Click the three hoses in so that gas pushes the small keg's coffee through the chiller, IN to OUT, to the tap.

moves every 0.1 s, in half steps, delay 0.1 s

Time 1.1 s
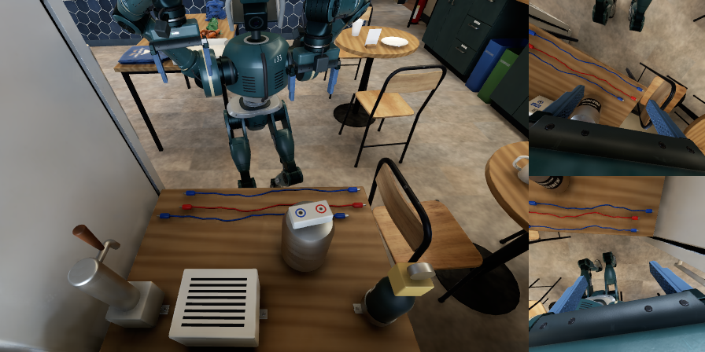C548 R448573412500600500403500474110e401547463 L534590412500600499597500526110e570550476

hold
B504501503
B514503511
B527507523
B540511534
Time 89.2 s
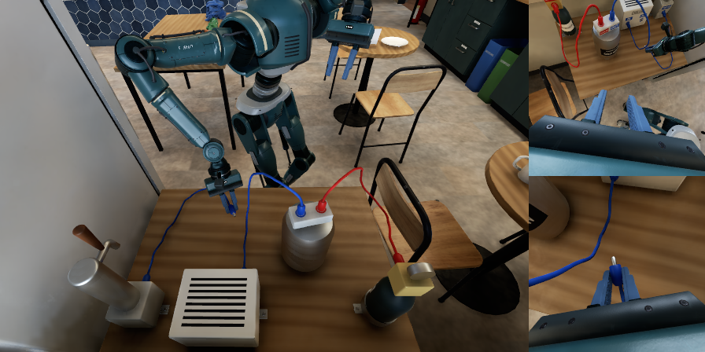C548 R467666361514590460406500467018e420557406 L550577413475587458415501552036e598516501

R464512379499542503500e527536460
R478516390500530500500e533536458
R489518411500516500500
R496522428
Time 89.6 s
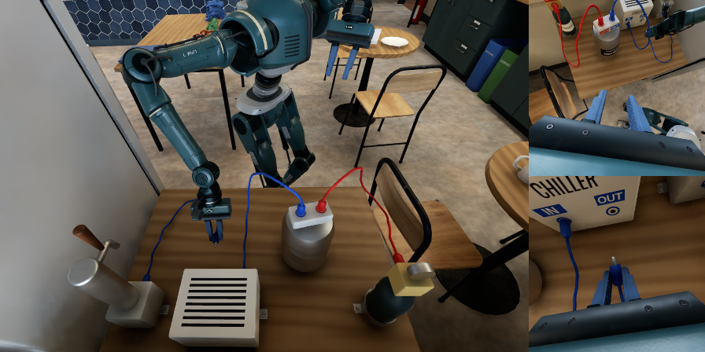C548 R458669336501591458400500499018e426563398 L550577413475587458415501552036e598516501

R501520451
R502516472
R500508487
hold
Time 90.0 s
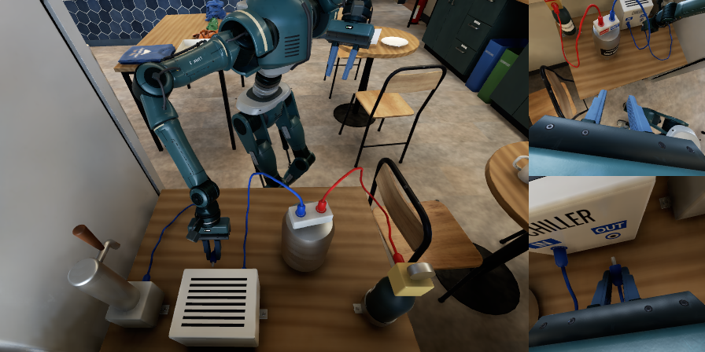C548 R458673325500591458400500502018e432568392 L550577413475587458415501552036e598516501

hold
hold
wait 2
R493500492498500501500
R488500483
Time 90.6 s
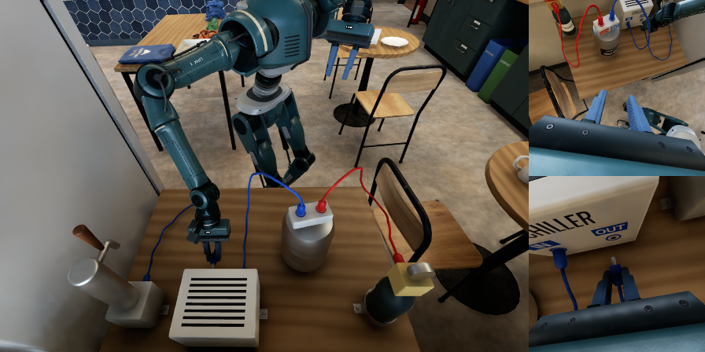C548 R458673324500591457400500501018e432568392 L550577413475587458415501552036e598516501

R491502478498502501500
R495500477
R497500478498500501500
R498500480
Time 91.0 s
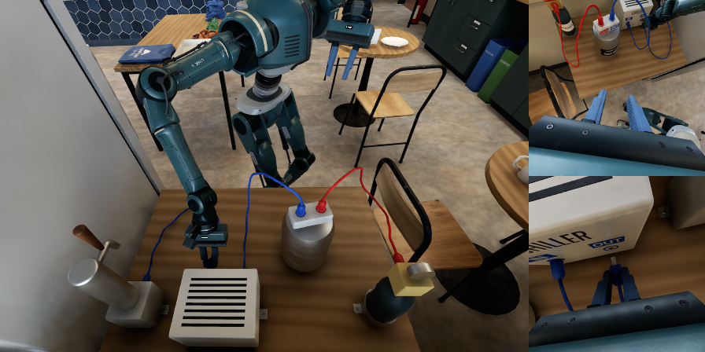C548 R456673320499590456400500502018e433570391 L550577413475587458415501552036e598516501

R500500481
R500500479497500499500
R500500479496500499500
R500500479
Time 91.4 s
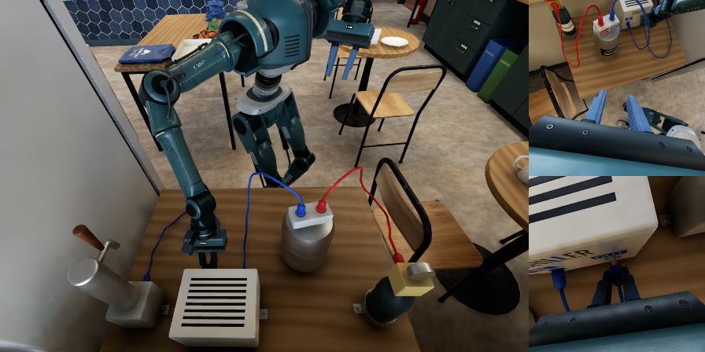C548 R456673316499589455400500502018e435571389 L550577413475587458415501552036e598516501

hold
R498500488
hold
hold
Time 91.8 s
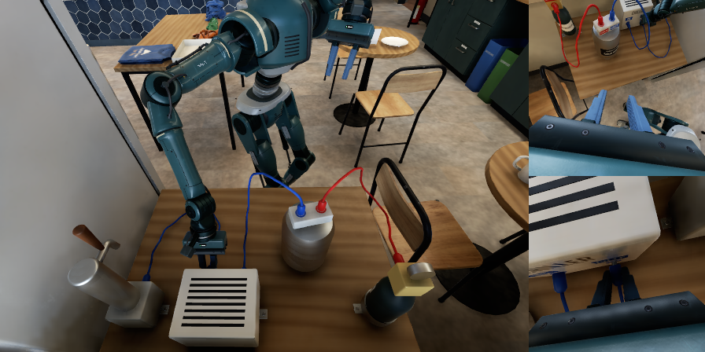C548 R456673315499589455400500502018e436572389 L550577414475587458415501552036e598516501

R498500482496500501500
R498500473
R499500469
R500500466
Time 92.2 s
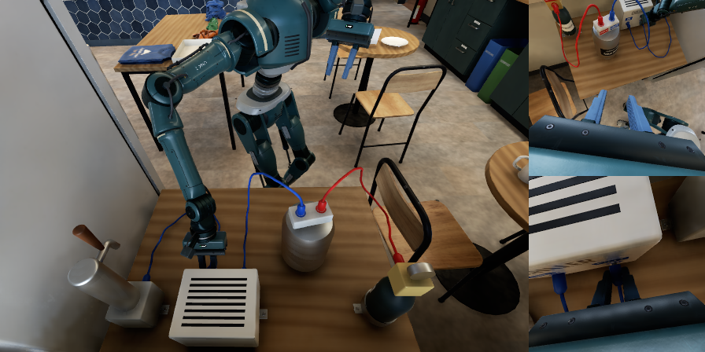C548 R456673314499589455400499501018e436573388 L550577414475587458415501552036e598516501

R499500471493502498500
R499502475489500499500
R498502480491500499500
R498500488497500499500
